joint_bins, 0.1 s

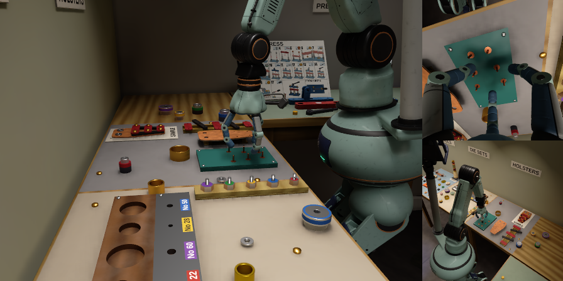R joints -30 20 131 -12 22 -20, 295 182 55, 1 0 -100, 49 87 0, 66, tips 0 -43 147, 35 20 147, -35 20 147. Torso joints 272. Base. Camera 271 1074 379, 13 -93 -33, -99 -13 0

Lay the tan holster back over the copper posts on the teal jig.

134 126 127 131 131 114 210 128 126 128 129 128 128 127 129 128 128 128 128 128
